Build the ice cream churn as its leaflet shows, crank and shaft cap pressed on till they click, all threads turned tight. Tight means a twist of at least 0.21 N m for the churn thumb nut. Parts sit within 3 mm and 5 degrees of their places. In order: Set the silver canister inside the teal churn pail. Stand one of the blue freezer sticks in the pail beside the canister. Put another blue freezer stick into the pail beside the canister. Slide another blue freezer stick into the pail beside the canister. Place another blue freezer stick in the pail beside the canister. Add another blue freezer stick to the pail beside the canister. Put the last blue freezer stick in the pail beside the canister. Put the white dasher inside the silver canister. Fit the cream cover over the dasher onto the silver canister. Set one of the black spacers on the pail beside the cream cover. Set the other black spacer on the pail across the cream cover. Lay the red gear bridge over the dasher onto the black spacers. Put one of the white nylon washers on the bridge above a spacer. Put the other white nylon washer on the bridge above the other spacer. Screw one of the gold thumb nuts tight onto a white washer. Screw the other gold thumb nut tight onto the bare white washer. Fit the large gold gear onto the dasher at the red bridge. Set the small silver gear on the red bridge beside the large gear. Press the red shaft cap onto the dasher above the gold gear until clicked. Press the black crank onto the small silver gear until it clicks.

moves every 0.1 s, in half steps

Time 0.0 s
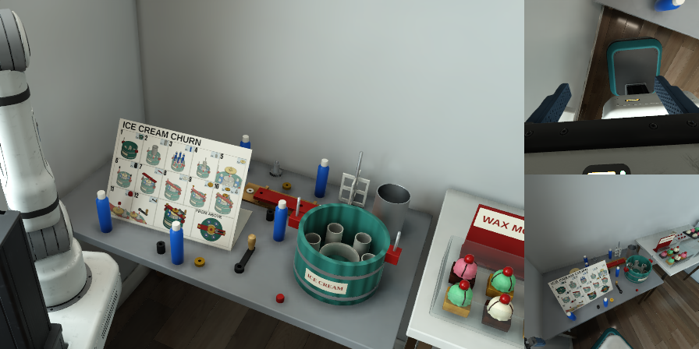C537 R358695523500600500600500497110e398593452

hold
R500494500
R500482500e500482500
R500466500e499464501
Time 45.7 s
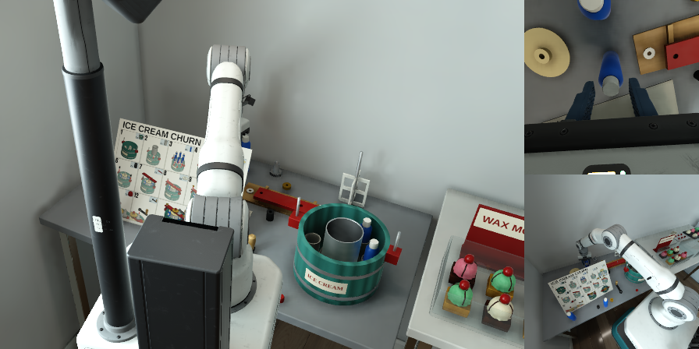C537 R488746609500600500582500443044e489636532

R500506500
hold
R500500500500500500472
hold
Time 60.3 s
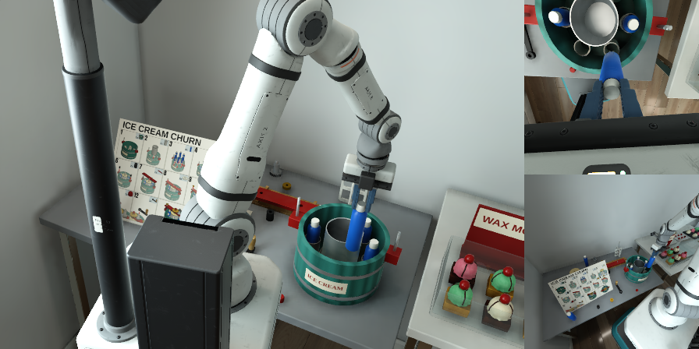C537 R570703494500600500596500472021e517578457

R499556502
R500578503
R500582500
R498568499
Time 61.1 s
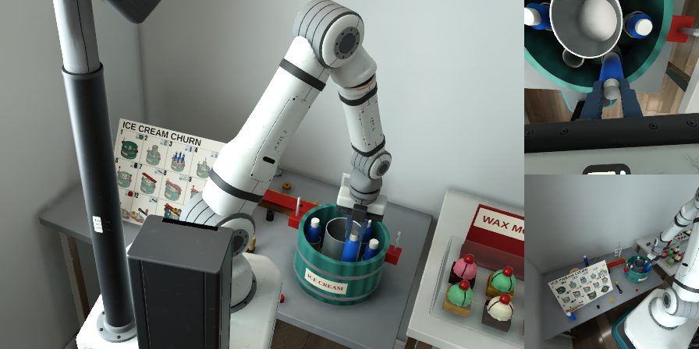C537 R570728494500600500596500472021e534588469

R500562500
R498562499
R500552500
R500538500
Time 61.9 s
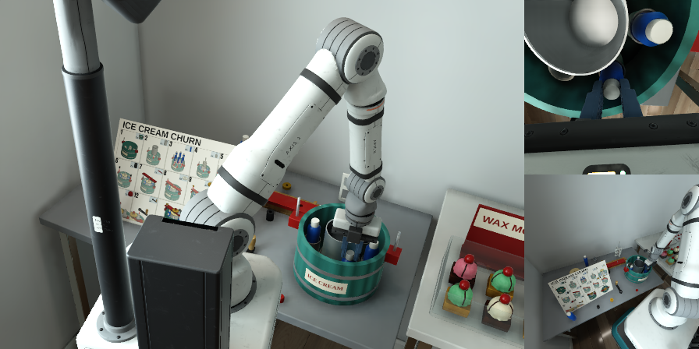C537 R570744494500600500596500472021e545598476

hold
R500500500500500500513
hold
hold
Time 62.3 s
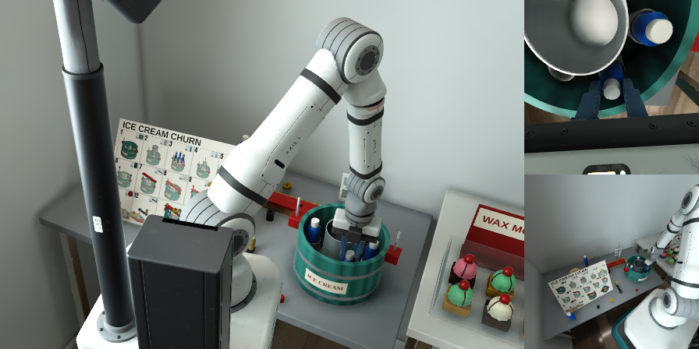C537 R570744494500600500596500472034e544598476

hold
hold
hold
R500472500
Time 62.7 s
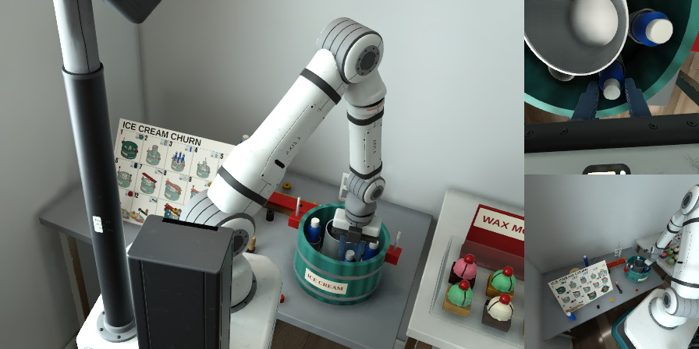C537 R570744494500600500596500472034e545598476

R494446501500500500510
R463442510
R430458520
R411478529
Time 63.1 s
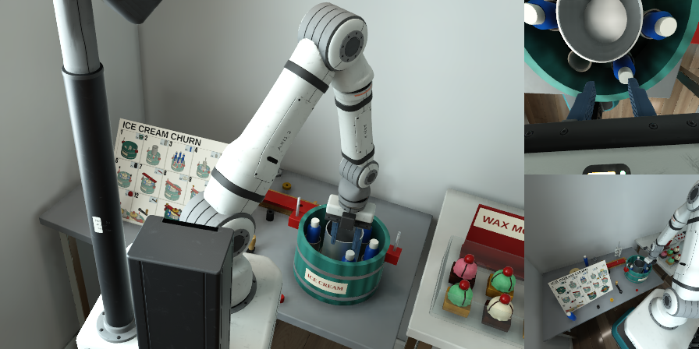C537 R563734496500600500596500472044e534590473

R402494532
R396500533
R396500533
R396500533
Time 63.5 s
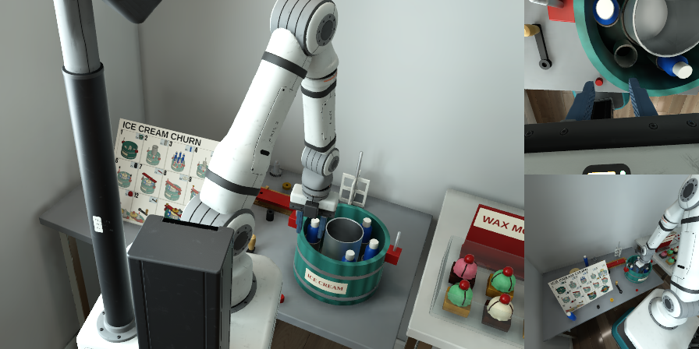C537 R541733503501600500596499472044e521587479

R396500533
R397500536
R397500538
R398500537
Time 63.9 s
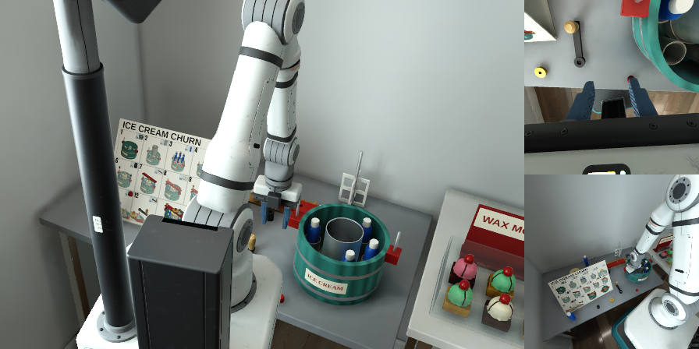C537 R519733511501600500596499472044e508586485

R398502534
R395502532
R395500532
R395500532
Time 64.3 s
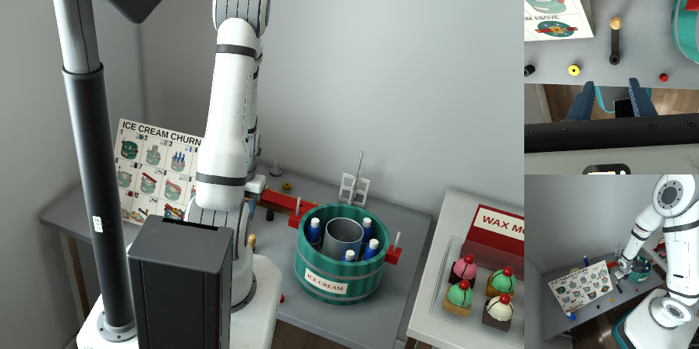C537 R496733517501600500596499472044e494586489

R395500534
R395502534
R395502534
R395500534
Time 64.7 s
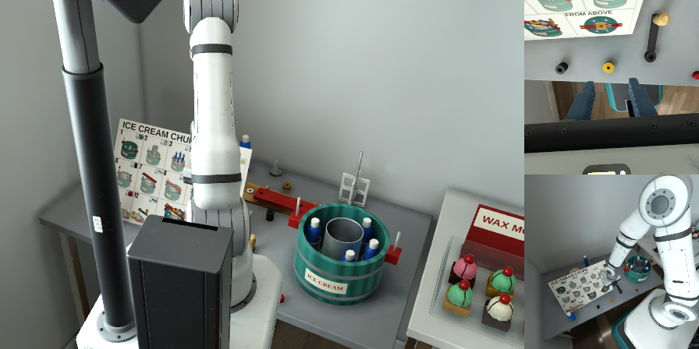C537 R474733524501600500596499472044e480588492

R395500534
R395502534
R397502536
R397500536499498502500
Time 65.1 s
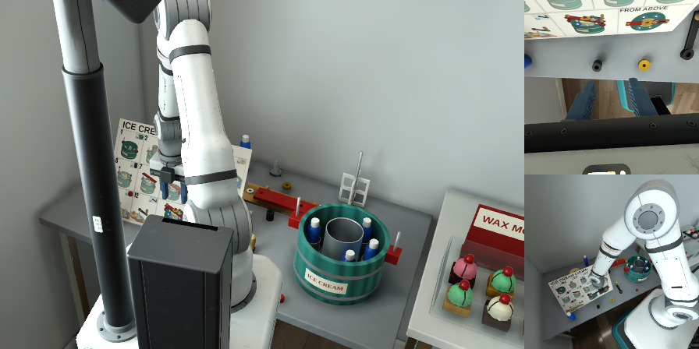C537 R452733531501600500596499472044e467591493

R395500534
R395502534
R398502534
R398500534
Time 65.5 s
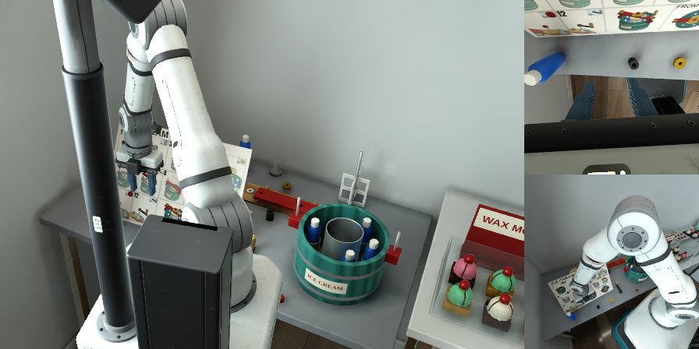C537 R429734538501600500596499473044e455597495

R396500533
R399500532
R405500531
R422500525
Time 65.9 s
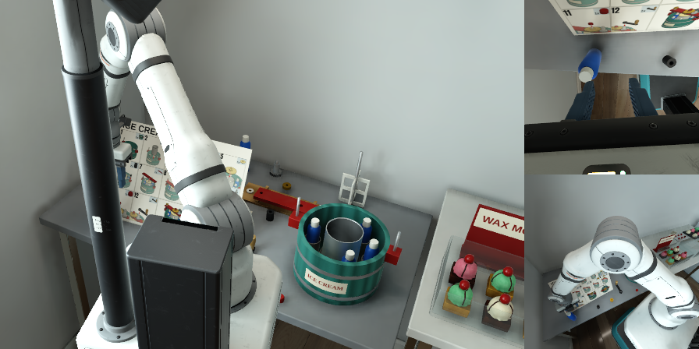C537 R408733545500600500596499473044e444605497

R443500517
R471500509
R493500502
hold
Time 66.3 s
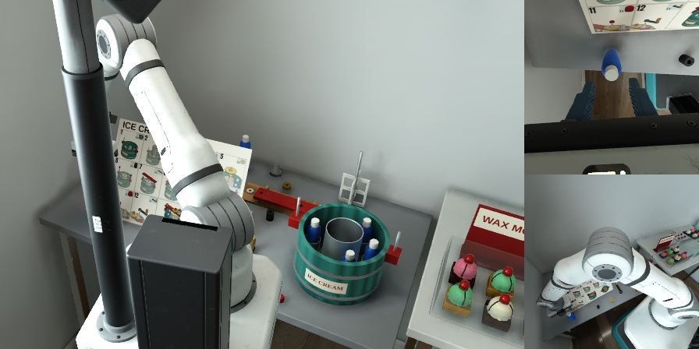C537 R400734547500600500596500473044e440608498

hold
R500520500502500501500
R500540497
R500548497
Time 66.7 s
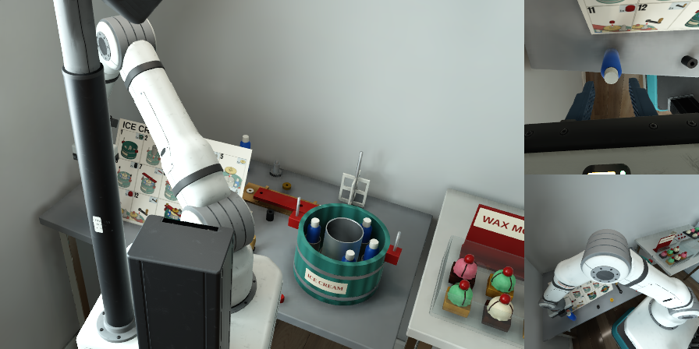C537 R400738547500600500596501473044e439610499

R500544500
R500538500
R501534498
R500520500
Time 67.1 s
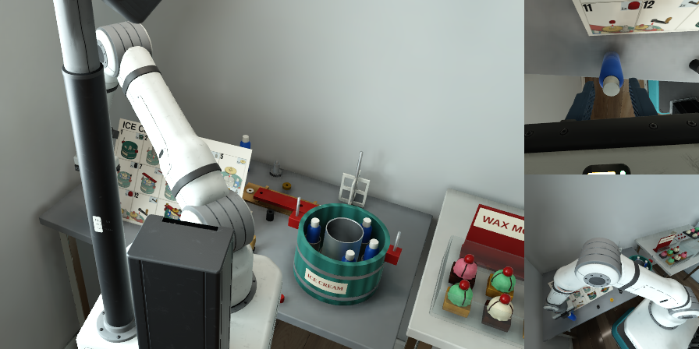C537 R400746547500600500596501473044e437615502

R500508500
hold
R500498500500500500472
hold
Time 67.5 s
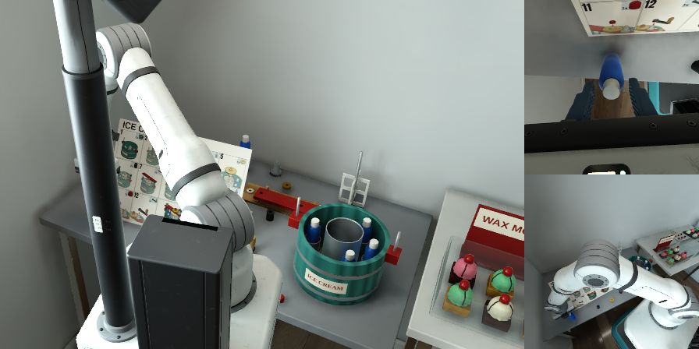C537 R400747547500600500596501473040e436616503

hold
R501500498
hold
hold
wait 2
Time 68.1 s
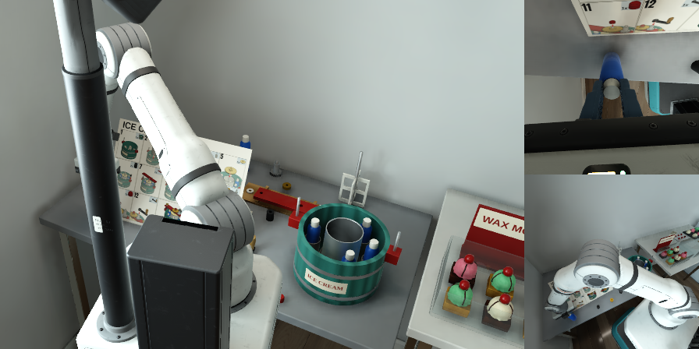C537 R400747547500600501596501473021e437616503

R501472498
R507444498
R532428491500502500500
R560428482500504500500
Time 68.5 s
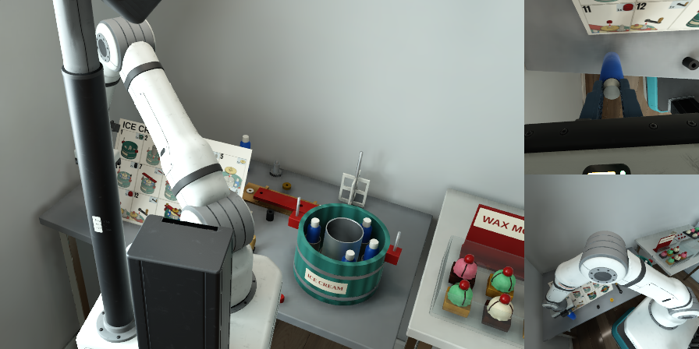C537 R403738546500600500596501472021e441609499

R582444476500506500500
R596462471500506500500
R601472471498506499500
R603472469498506499500
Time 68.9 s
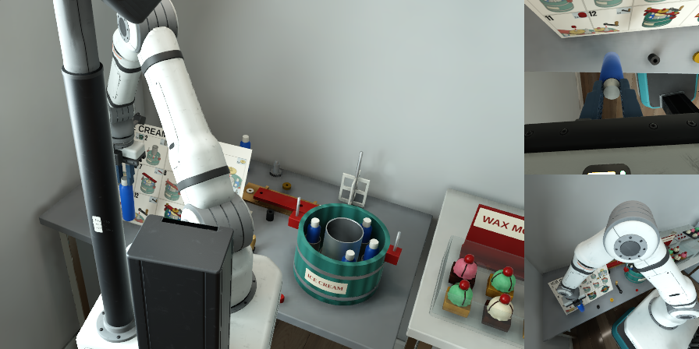C537 R422729541499600500595501468021e453596493

R603472469500508500500
R603472469500508500500
R601472471500506497500
R601472471500506497500
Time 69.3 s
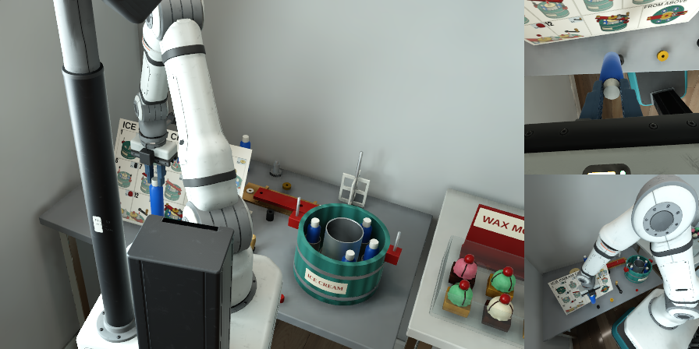C537 R444723534499600500593501463021e467587487

R600472469500506500500
R603470469500506500500
R603472469498506499500
R601472471498506499500
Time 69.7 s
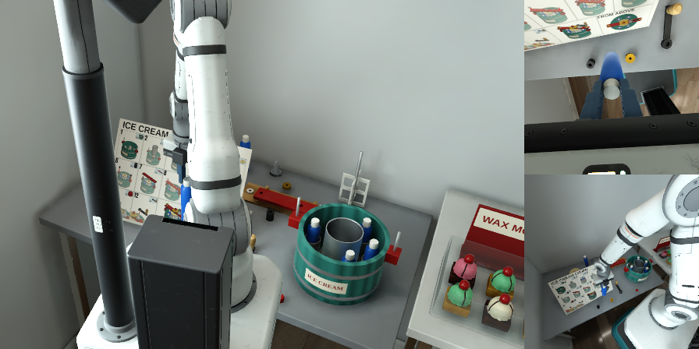C537 R466717527499600500591501459021e479581478

R601472471500506497500
R601472471501508498500
R601472471501508498500
R603472472498506499500
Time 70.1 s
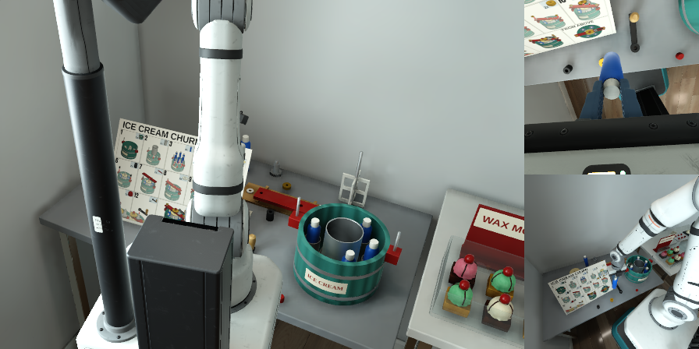C537 R488711521499600501589501454021e489576467

R604472470498506499500
R603472472500506497500
R603472472500506497500
R603472472498506499500
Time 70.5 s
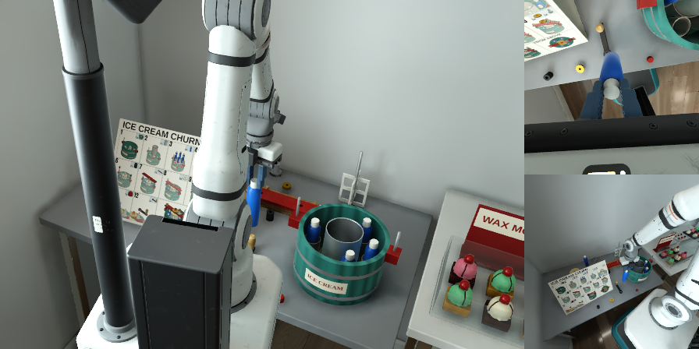C537 R510705515500600501587501450021e495574459

R604472470500506500500
R604472470501506498500
R605470473500508497500
R603474472498508499500
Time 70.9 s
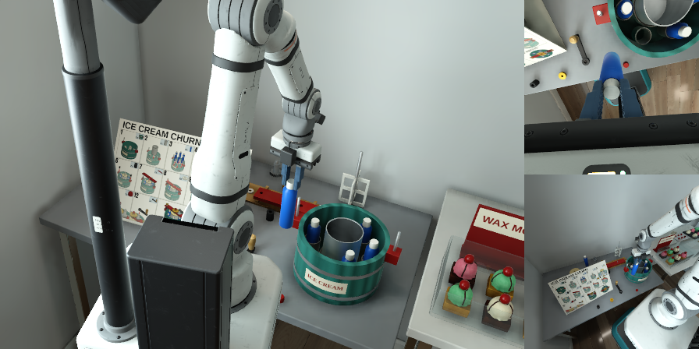C537 R532699508499600501584501446021e498573453

R602484473498506499500
R593498475498506499500
R565520483
R532538494
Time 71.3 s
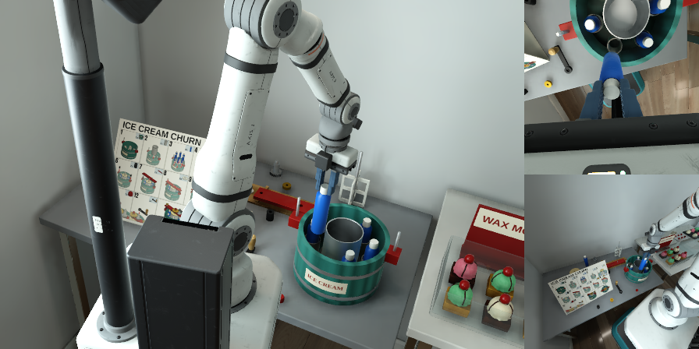C537 R550699503499600500582501442021e505575455

R510528500
hold
hold
hold
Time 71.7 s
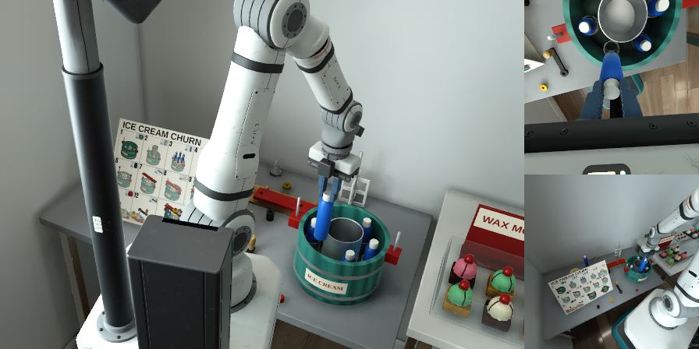C537 R551703502500600500582500442021e508576458

R502500501
R502500501
R502500501
hold
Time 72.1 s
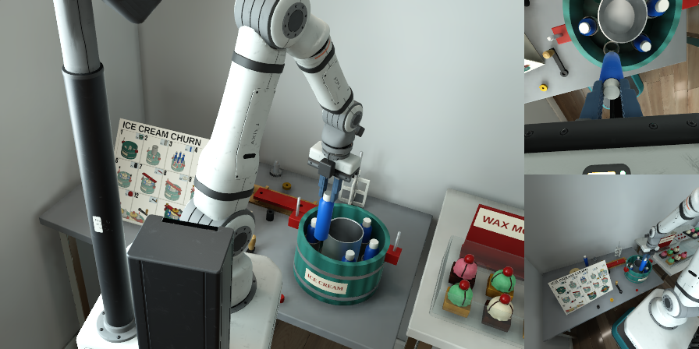C537 R551703503500600500582500442021e508576458

hold
hold
R502526501
R500554503
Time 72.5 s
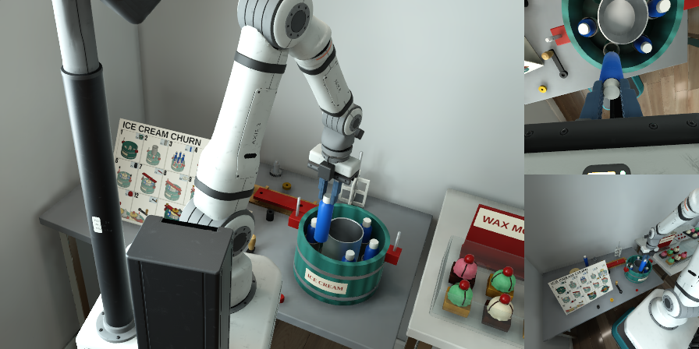C537 R551707503500600500582500442021e510576459

R500576503
R500582500
R498568499
R500548500
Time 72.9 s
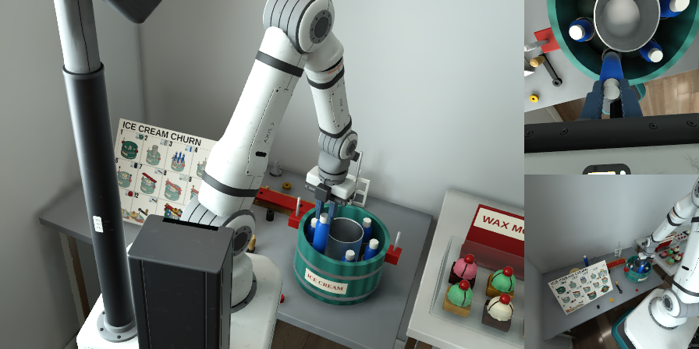C537 R552723503500600500582500442021e520582470

R498536499
R498538499
R500550500
R500564500
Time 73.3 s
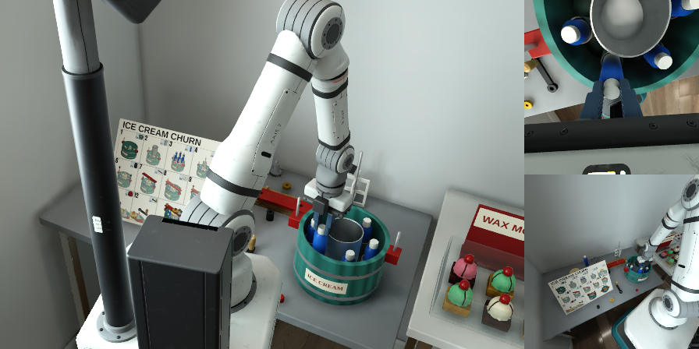C537 R551733503500600500582500442021e526587476

R500562500
R500552500
R498536499
R498524499
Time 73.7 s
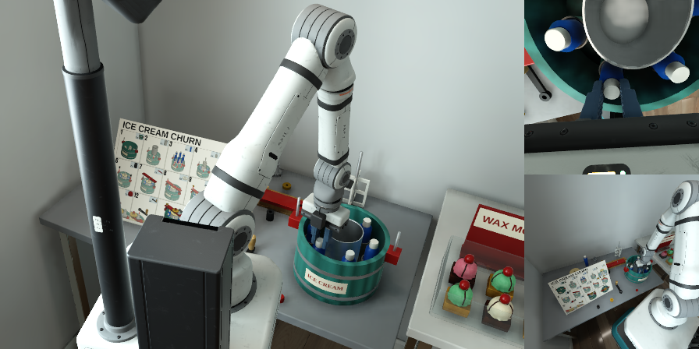C537 R551743503500600500582500442021e533595484

R500510500
hold
hold
R500502500501500498513
hold
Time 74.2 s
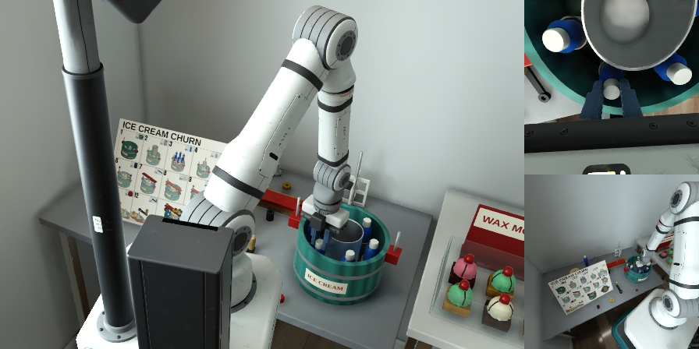C537 R551744503500600500582500442021e534596485

R500500500
hold
hold
hold
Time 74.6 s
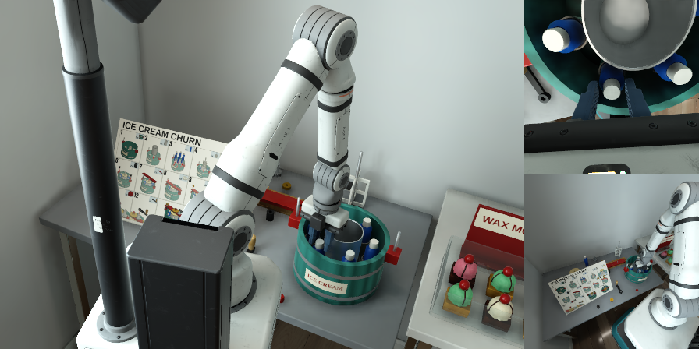C537 R551744503500600500582500442034e534596485

hold
hold
R500498497
hold
hold
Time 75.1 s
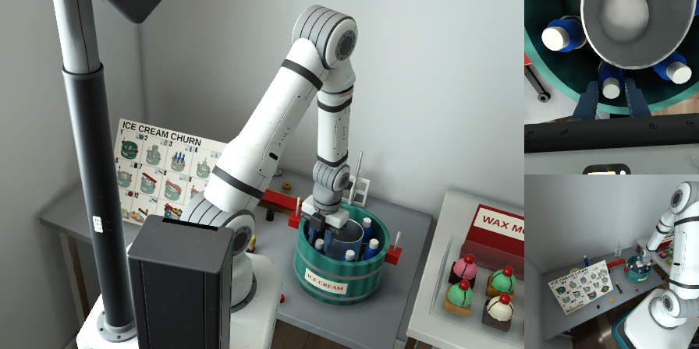C537 R551744503501600500582500442034e534596485

hold
R500484500
R500466500
R500452500
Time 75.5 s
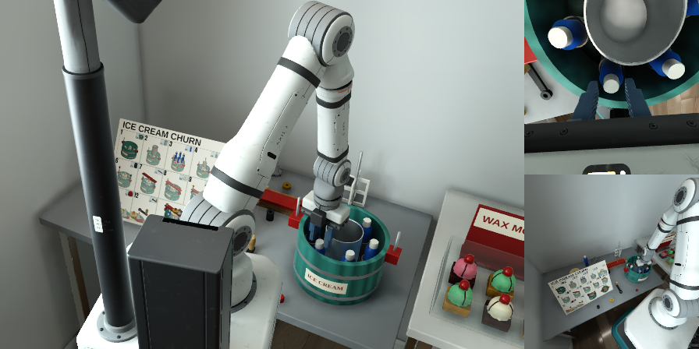C537 R551739503501600500582500442034e532593482

R500448500
R500454500
R500466500
R500482500
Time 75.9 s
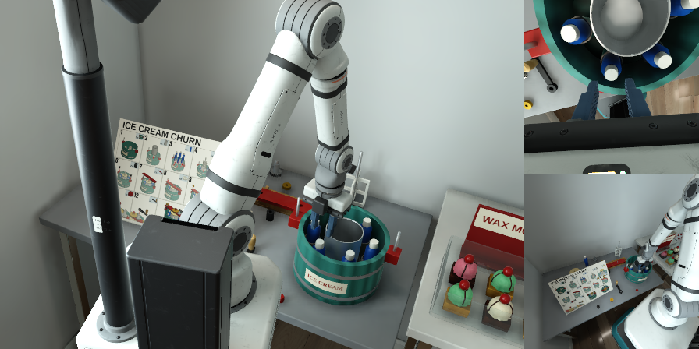C537 R551730503501600501582500442034e526587476

hold
hold
B501500500
B507500500
B518500500
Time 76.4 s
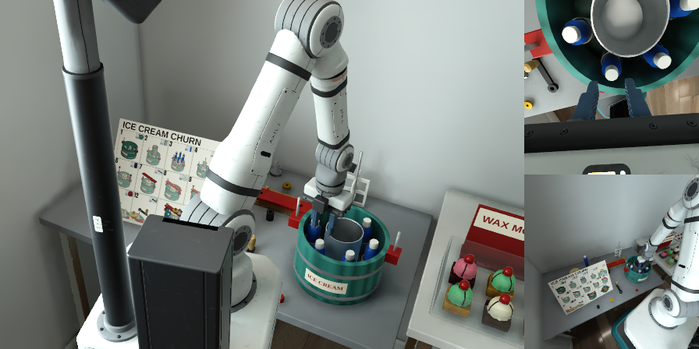C537 R552730504501600501582500442034e525587477

B528500500
R501502506499500502500 B534500500
B534500500
B528500500
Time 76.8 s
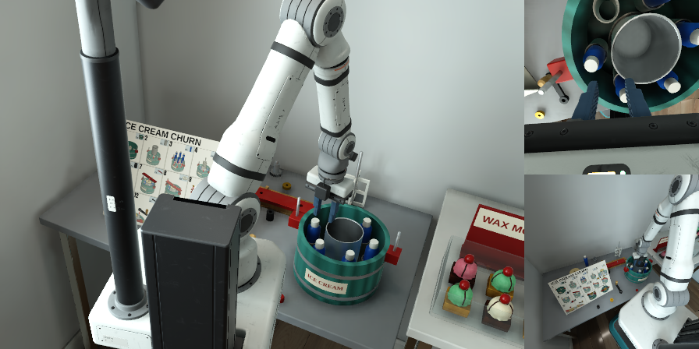C537 R554730518500600500582500442034e528587490

B518500500
hold
hold
hold
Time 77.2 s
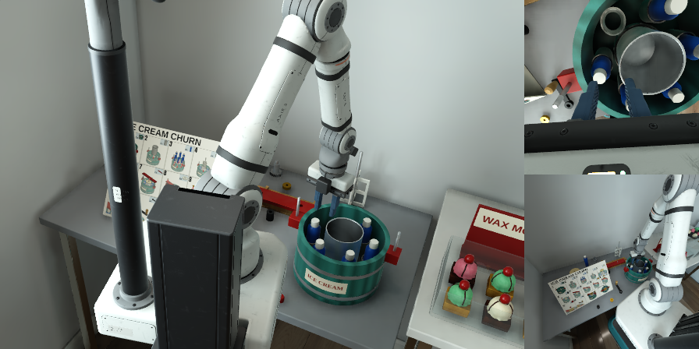C537 R555730522500600500582500442034e529587494

R500500500
hold
hold
R498472503
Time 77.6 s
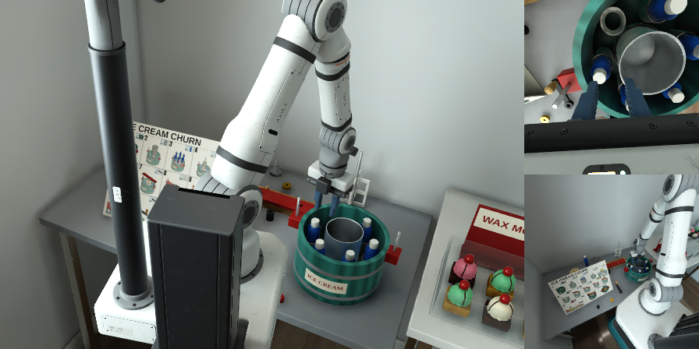C537 R555730522500600500582500442034e529587494

R493444512500500500510
R481432536501498498500
R469442562500494500500
R460470585500492500500
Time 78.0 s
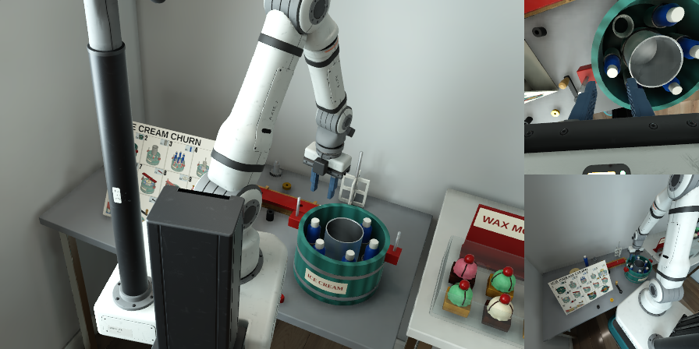C537 R551718529500600500583500444044e519581490

R454498596500492500500
R450512598500492500500
R450518598502492501500
R452518599502492501500
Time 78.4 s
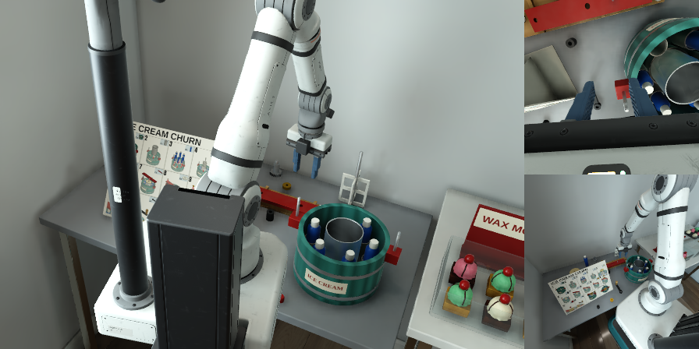C537 R541719550501600500586500449044e515585501

R452518599502492501500
R450520598502492501500
R450520598502492501500
R452518599500492500500
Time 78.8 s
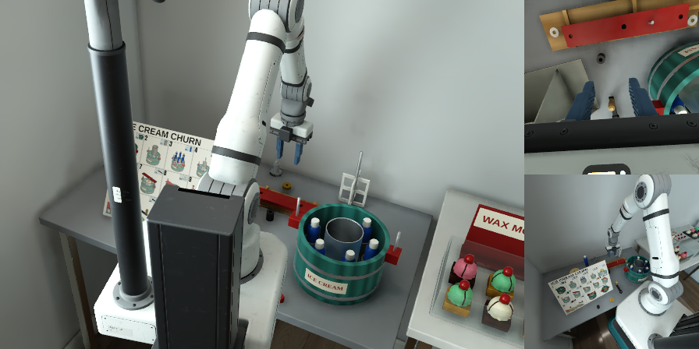C537 R530723571500600500589500454044e512592514

R452518599500492500500
R450518598502492501500
R450518598502492501500
R451518596502492501500
